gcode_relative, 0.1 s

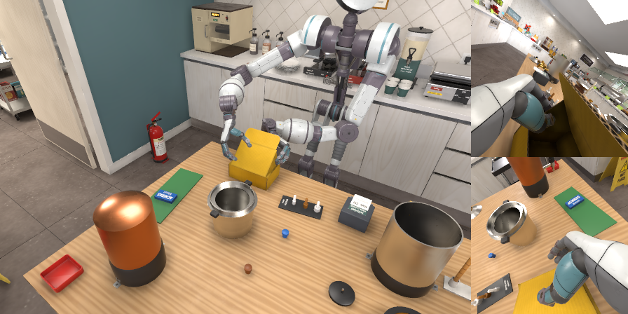R 764 -202 183, -9 75 -65, 77 -35 -52, 78, tips 21 9 153, 30 107 155, 6 107 154. L 650 -62 119, 91 20 -36, 19 -98 -6, 0, tips 21 -48 152, 28 -66 155, 5 -66 154. Base. Camera 1755 476 1000, -66 -48 -58, -58 81 0

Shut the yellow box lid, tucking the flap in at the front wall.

T1 G91 G1 X1.9 Y12.9 Z-8.3 A-0.8 B2.4 C2.5 S85.3
T1 M100 (thumb) 0.0 -3.6 0.0
T1 M100 (index) 0.0 3.5 0.0
T1 M100 (middle) 0.0 3.3 0.0
